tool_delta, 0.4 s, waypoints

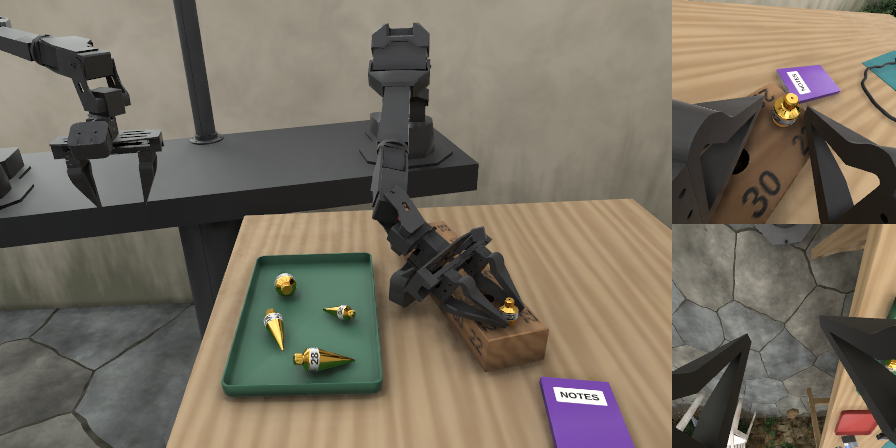R -348 322 745, -2 100 -3, 98 2 18, 66. L 190 397 524, 65 47 -60, -67 -2 -74, 40. Camera 458, -2 45 89, 100 5 0

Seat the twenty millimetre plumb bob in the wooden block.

R500500500 L498496497501499500500
